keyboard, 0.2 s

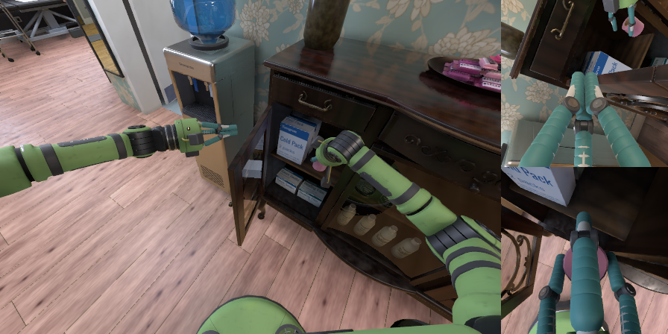R 256 506 490, 11 78 62, 92 -32 23, 54. L -49 342 432, 92 13 36, 25 50 -83, 2. Camera 1300, 0 76 66, 100 0 0

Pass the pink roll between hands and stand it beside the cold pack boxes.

R> d4 f42 w17 k1 e7 x4 L> a9 f37 s1 e1 j2 x1
